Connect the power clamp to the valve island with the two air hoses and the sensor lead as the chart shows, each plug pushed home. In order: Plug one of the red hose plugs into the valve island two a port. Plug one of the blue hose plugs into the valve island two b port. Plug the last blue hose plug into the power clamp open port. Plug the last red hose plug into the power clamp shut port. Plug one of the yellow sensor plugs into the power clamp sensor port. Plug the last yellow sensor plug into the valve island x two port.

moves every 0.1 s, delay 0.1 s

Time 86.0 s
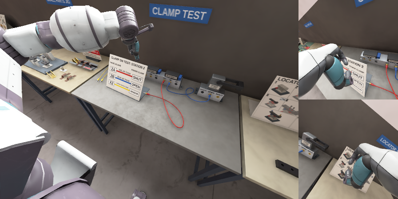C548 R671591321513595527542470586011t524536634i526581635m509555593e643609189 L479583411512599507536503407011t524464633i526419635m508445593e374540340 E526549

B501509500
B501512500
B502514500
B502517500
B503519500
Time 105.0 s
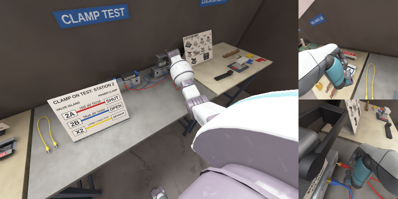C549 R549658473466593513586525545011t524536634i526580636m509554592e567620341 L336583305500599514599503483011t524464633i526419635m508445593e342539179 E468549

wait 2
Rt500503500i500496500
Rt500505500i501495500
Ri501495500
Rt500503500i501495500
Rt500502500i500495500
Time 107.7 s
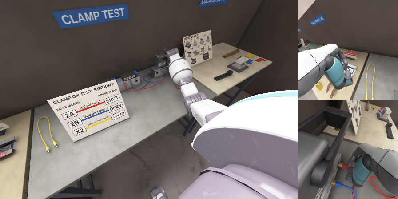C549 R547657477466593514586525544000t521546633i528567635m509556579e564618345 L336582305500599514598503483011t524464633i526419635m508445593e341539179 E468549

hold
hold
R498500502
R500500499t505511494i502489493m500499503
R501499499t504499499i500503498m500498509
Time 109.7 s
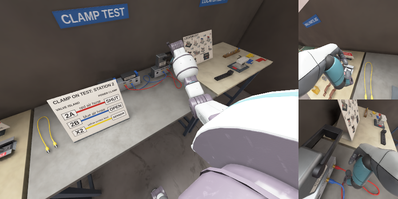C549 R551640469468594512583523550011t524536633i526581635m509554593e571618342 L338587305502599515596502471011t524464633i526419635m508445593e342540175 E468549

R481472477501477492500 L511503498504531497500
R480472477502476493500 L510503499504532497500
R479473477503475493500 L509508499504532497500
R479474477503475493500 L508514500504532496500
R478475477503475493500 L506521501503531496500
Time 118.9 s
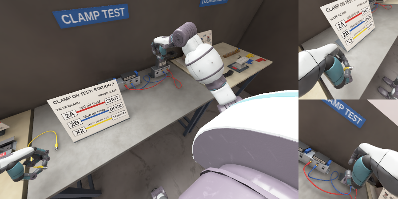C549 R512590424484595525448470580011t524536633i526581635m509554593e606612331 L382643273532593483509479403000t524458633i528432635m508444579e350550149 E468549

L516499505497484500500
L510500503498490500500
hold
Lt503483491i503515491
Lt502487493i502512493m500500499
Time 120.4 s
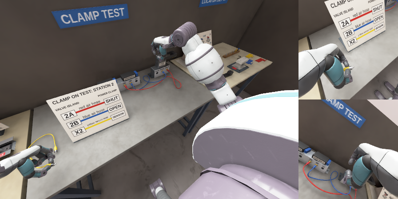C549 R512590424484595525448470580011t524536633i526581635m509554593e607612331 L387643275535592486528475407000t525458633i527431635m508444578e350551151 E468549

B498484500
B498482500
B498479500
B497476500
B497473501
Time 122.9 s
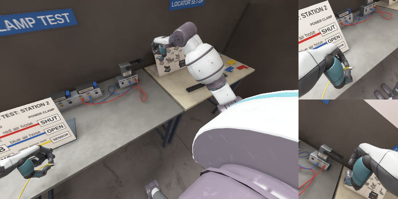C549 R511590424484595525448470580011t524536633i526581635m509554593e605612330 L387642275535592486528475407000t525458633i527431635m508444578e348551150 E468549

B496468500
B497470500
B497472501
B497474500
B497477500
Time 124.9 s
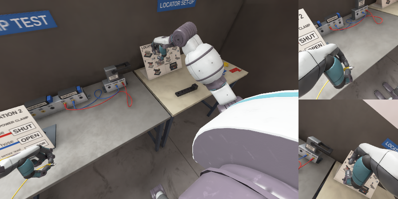C549 R512590424484595525448470580011t524536633i526581635m509554593e606612331 L387642275535592486528475407000t525458633i527431635m508444578e350551151 E468549

hold
hold
hold
hold
hold
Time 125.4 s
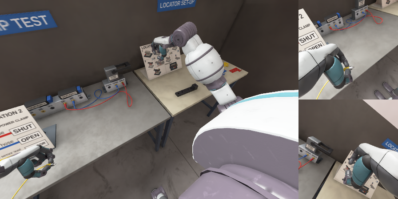C549 R512590424484595525448470580011t524536633i526581635m509554593e606612331 L387642275535592486528475407000t525458633i527431635m508444578e350551151 E468549

hold
hold
E507500
E527500
E559499
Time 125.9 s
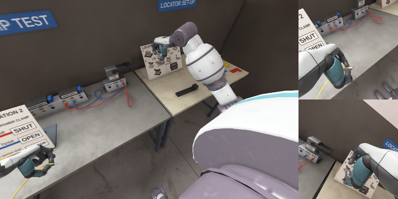C549 R514590424484595525449470581011t524536633i526581635m509554593e608612330 L388642276535592485527475407000t525458633i527431635m508444578e349551153 E468549

E594499
E623499
E639499
E639499
E624499
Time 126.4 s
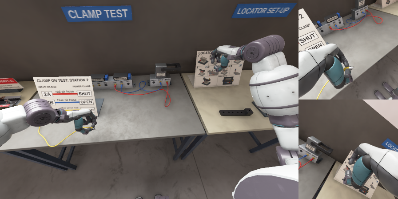C549 R609590391499595530497470595011t524536633i526581635m509554593e643612262 L426643327523592469476475406000t525458633i527431635m508444578e330551240 E499549

E594499
E557500
hold
hold
hold
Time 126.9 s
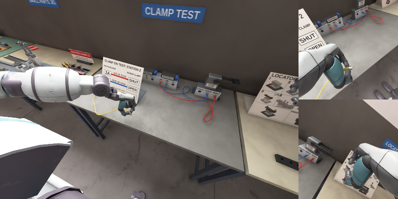C549 R663590336511595528534470589011t524536633i526581635m509554593e644612205 L470643349509592463441475423000t525458633i527431636m508444578e348551306 E522549

hold
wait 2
L515499497500497500500
L530498493499494501500
L544497490498492502500t500490495i502508496
L551497489498491502500t500489494i502510495
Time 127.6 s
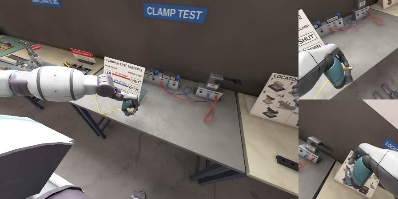C549 R664590335511595528535470589011t524536633i526581635m509554593e644612204 L476642348510592463444474421000t525458633i527431636m508444578e351553311 E522549

L555496488498490501500t501487493i503512494
L556496488499489501500t501485492i502514492e542521540
L556495487499489501500t502483491i502515491e547521541
L557495488499490501500t502482490i502517490e552522540
L557496488498490501500e555523537
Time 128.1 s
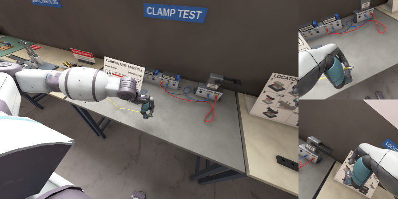C549 R664590335511595528535470589011t524536633i526581635m509554593e644612204 L503640342515591462460470413000t524458633i527431636m508444578e370564330 E522549

L557495488498489501500e559521534
L557495487498489501500i503517489e562520530
L557495487499490501500e564520527
L556493489499490501500e565517524
L556494488498490501500e566516520
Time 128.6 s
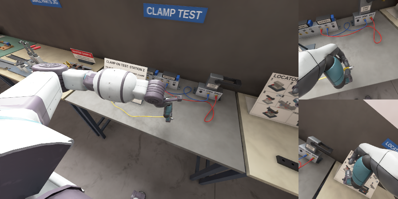C549 R664590335511595528535470589011t524536633i526581635m509554593e644612204 L533638336521590462477466409000t524458633i528431636m508444578e400575347 E522549

L556494489498490500500e567514516
L557493488499490500500e567511512
L556493488499490500500e567510508
L557491488499490500500e567508505
L556492488498490500500e566507501
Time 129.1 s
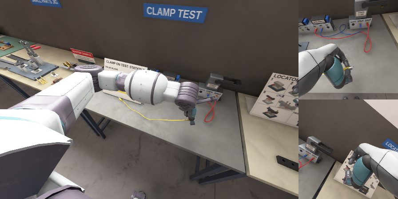C549 R664590335511595528535470589011t524536633i526581635m509554593e644612204 L562634330528589463494463407000t524458633i528431636m508444578e434581355 E522549

L556492489498490500500e565505498
L556491491499489500500e564503494
L557492494499487500500e563503491
L557494500498484499500e560503488
L554496508498480499500e556503486
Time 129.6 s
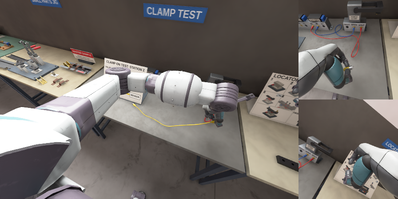C549 R664590335511595528535470589011t524536633i526581635m509554593e644612204 L591630326534587465513459410000t524458633i528431636m508444578e467584354 E522549

L543500520498476499500e544504486
L529504532499474499500e530505488
L510509544499473499500e512506493
L496513550499473499500e499507497
L486515553499474499500e490508500
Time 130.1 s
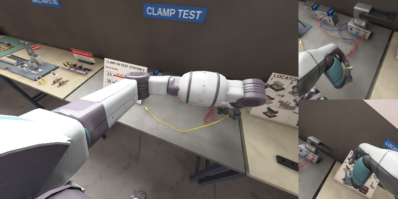C549 R664590335511595528535470589011t524536633i526581635m509554593e643612204 L611630338547586478547455424000t524457633i528431636m508444578e486586348 E522549

L482516553500476499500e488508501
L481516552500478499500e488507501
L482518551500478499500e491507500
L484520551500479499500e494506499
L485523551500481500500e497506498
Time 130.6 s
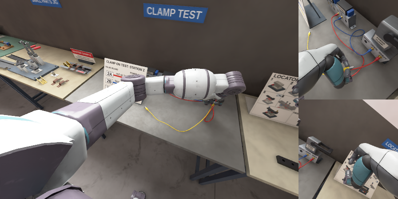C549 R664590335511595528535470589011t524536633i526581635m509554593e644612204 L603638365553585498573453450000t524457633i528431636m508444578e482590348 E522549

L488526549500484500500e501505497
L492531545500487500500e505506496
L497531535501492500500e508506495
L502527525501496499500e510505494
L504515513
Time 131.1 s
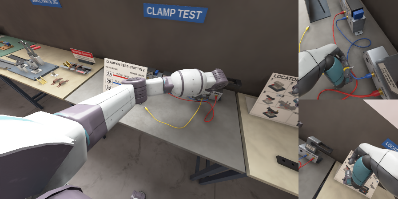C549 R664590335511596528535470589011t524536633i526581635m509554593e644612203 L597653389552585510583452472000t524457633i528431636m508444578e483592346 E522549

hold
L500501499501500500500
Lt502485493i502514492
Lt502489495i501510494m500500499
Lt502492496i501507496
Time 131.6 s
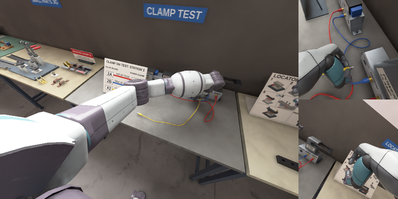C549 R664590335511595528535470589011t524536633i526581635m509554593e644613204 L598657393553584512583452472000t524458633i528431636m508444578e485593345 E522549

hold
Lt501492496m500500501
hold
hold
hold
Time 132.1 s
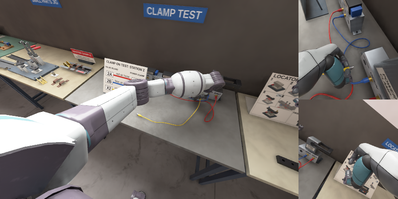C549 R664590335511595528535470589011t524536633i526581635m509554593e644613204 L598657393553584512583452472000t525458633i528431636m508444578e485593345 E522549

hold
hold
hold
hold
hold
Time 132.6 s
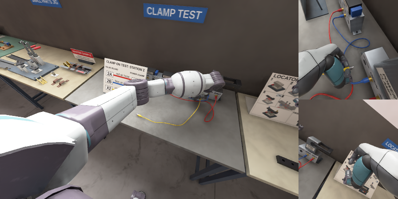C549 R664590335511595528535470589011t524536633i526581635m509554593e644613204 L598657393553584512583452472000t525458633i528431636m508444578e485593345 E522549

hold
hold
hold
hold
L501500507
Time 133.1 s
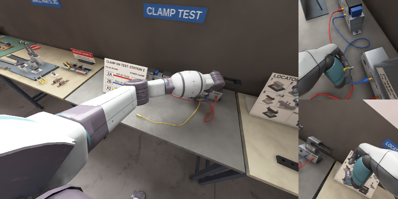C549 R664590335511595528535470589011t524536633i526581635m509554593e644613204 L598657393553584512583452472000t525458633i528431636m508444578e485593345 E522549

L503500513
L504499517
L504499517
L504500515
L504500512t501491496i501509495
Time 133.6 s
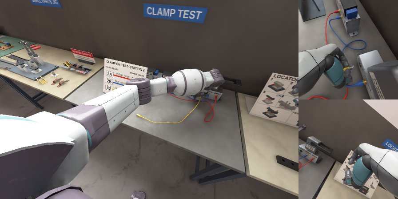C549 R664590335511595528535470589011t524536633i526581635m509554593e644613204 L599657399553584511583452472000t525458633i528431636m508444578e488591345 E522549

L504500509
L503499507t501492496i502508495
L502500506
L502500505
Lt501491496i501509495
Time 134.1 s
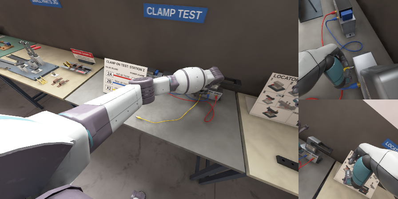C549 R664590335511595528535470589011t524536633i526581635m509554593e644613204 L601657404553584511583452472000t525458633i528431636m508444578e492590344 E522549

hold
Lt502489495i502511494
Lt502491496i502509495
Lt502489495i502511494
Lt502487494i502513493
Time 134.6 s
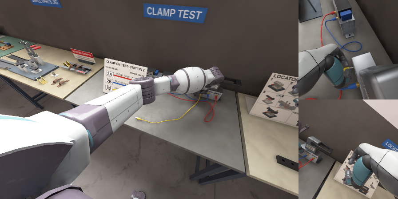C549 R664590335511595528535470589011t524536633i526581635m509554593e644613204 L601657404553584512583452472000t524458633i528431636m508444578e492590344 E522549

Lt503485493i503514492
Lt503484492i503516490
Lt503482490i501518488
hold
Lt504483491
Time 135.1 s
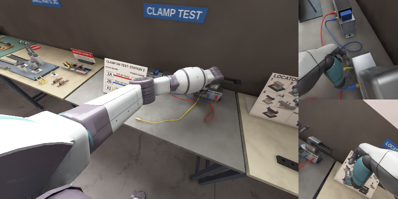C549 R664590335511595528535470589011t524536633i526581635m509554593e644613204 L601657404553584512583452472000t523457633i530431636m508444578e493590344 E522549

Lt504487493i502514491
Lt504485492i503515490
L499501501t504483491i503517489
L500500502t504482491
hold
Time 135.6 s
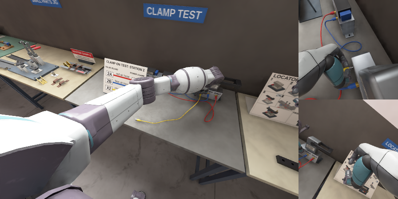C549 R664590335511595528535470589011t524536633i526581635m509554593e644613204 L602657404553584512583452472000t524458633i527431636m508444578e493590344 E522549

Li502517488
hold
hold
hold
hold
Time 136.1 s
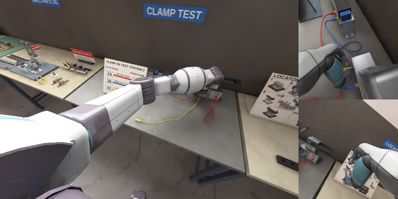C549 R664590335511595528535470589011t524536633i526581635m509554593e644613204 L602657405553584512583452472000t524457633i529431636m508444578e493590344 E522549

hold
hold
hold
hold
L501500502
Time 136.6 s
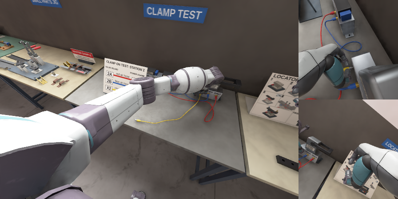C549 R664590335511595528535470589011t524536633i526581635m509554593e644613204 L602657405553584512583452472000t524457633i529431636m508444578e493590344 E522549

L503499503
L505499503
L505499504
L504499505
L504499506
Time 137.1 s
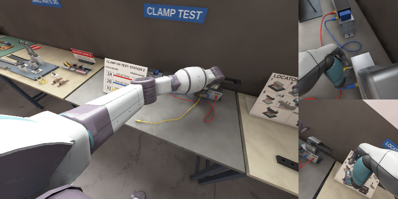C549 R664590335511595528535470589011t524536633i526581635m509554593e644613204 L602657405552584512583452472000t524457633i529431636m508444578e494589344 E522549

L504499506
Lt505483491i502518488
hold
hold
L503500503
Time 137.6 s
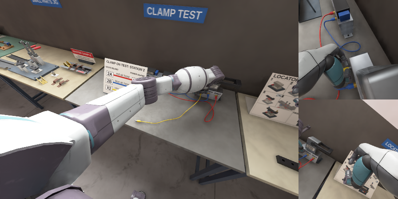C549 R664590335511595528535470589011t524536633i526581635m509554593e644613204 L603657406553584512583452472000t524457633i528431636m508444578e495589343 E522549

hold
hold
hold
hold
hold
hold
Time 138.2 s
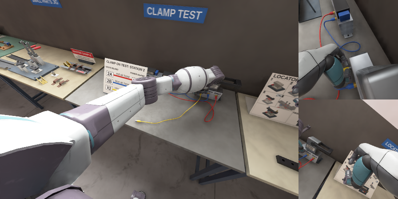C549 R664590335511595528535470589011t524536633i526581635m509554593e644613204 L603657406553584512583452472000t524457633i528431636m508444578e495589344 E522549

hold
L501500500t505486493i502515491
L500500498t502495498i501506497e497498503
L500499497t499500500i499500500
L499496497t499501500i499499500
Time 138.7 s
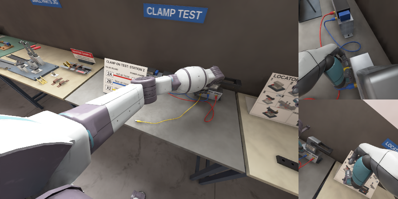C549 R664590335511595528535470589011t524536633i526581635m509554593e644613204 L602657405553584512583452472000t525457633i529431636m508444578e494589344 E522549

L496490494
L493483491t500502500i500499500
L489475488t500503500i500498499
L487473486t500506500i499493499m500501504
L491482490t500507500i498491499m500501507
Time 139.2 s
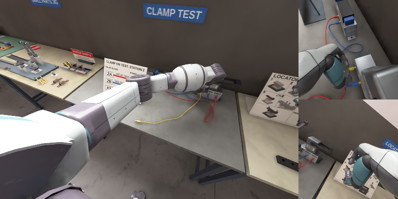C549 R664590335511595528535470589011t524536633i526581635m509554593e644613204 L599649401553584512583452472004t524460633i528428636m508444578e489588346 E522549

Lt500504500m500500507
L500500500m500500507
Lt500499500m500500506
Lm500501506
hold
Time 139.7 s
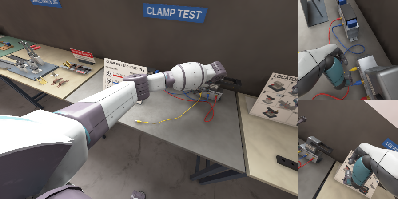C549 R664590335511595528535470589011t524536633i526581635m509554593e644613204 L597646399553584512583452472012t524465633i526419635m508445590e485588348 E522549

L499499500
hold
L499500501
hold
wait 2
R485498501498497505500 L498486502500502501500e498490505
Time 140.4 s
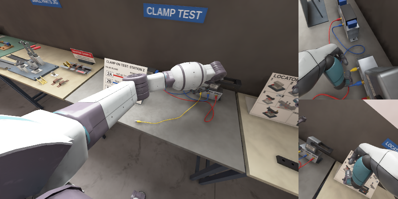C549 R664590335511595528535470589011t524536633i526581635m509554593e644613204 L597646400553584512583452472011t524464633i526419635m508446593e485588348 E522549

R468497503497493509500 L495472507500505503500e496482509
R452494505496491512500 L488460517501511505500e493472513
R443497505495491514500 L480460524500516508500e489469515
R438496506495492513500 L475457530501519509500e485466516
R436498506495493510500 L472458530502520510500e482467516
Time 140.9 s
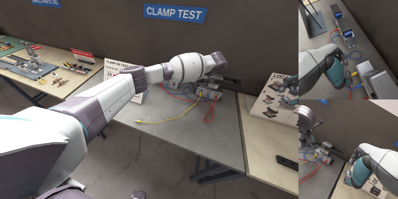C549 R646589336493597523529480594011t524536633i526581635m509554593e643613210 L592632405548588505581458460011t524464633i526419635m508446593e482578353 E522549

R436498506496495507500 L466462527502519509500e474471515
R435499505497496506500 L459466524503516508500e465476514
R435498505498497506500 L452471520503513506500e457482512
R434498505498497505500 L449475516502511505500e453485510
R435499505498497504500 L447478514501510504500e450487508
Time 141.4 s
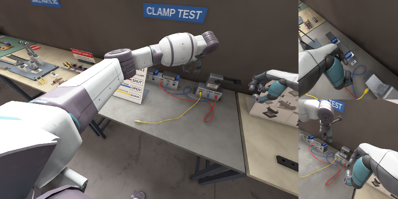C549 R613588338479596516523489597011t524536633i526581635m509554593e638617223 L573614417534594497571472435011t524464633i526419635m508446593e466564360 E522549

R436500505498497503500 L446480512501509504500e449488505
R437501505498498503500 L445482511502507503500e448490502
R436499505498498503500 L445482510502506503500e449490500
R436500505498498503500 L444485509501506503500e449491498
R435501505498498503500e484500534 L444487508500506502500e449492495
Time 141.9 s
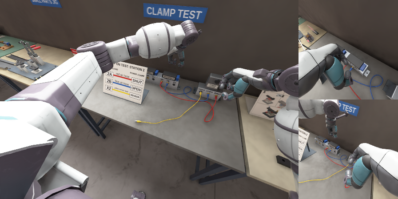C549 R580588340473596512520493598011t524536633i526581635m509554593e629622239 L545603423528596496562479424011t524464633i526419635m508446593e440558362 E522549

R436504505498498503500e489495530 L444487508501505502500e449492492
R437505505e482499531 L444486507501505502500e450491490
R438510504499499503500e471508531 L443489505501505502500e451493488
R437512504499498503500 L443488505501504502500e451493486
R438516504499498502500 L442487506501504502500e453492484
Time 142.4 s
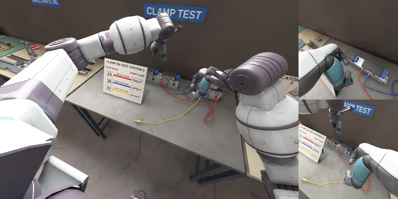C549 R547590342469595509518496598011t524536633i526581635m509554593e619623256 L516597427523597495555483418011t524464633i526419635m508446593e414554357 E522549

R439520504499499502500 L443486505500504501500e454491482
R442526504499499502500 L443487504500504501500e454492480
R445531504499499502500 L444487502501504502500e455492478
R450538503499499502500 L443487501501504502500e456492476
R456544502 L443486500501504501500e457492474
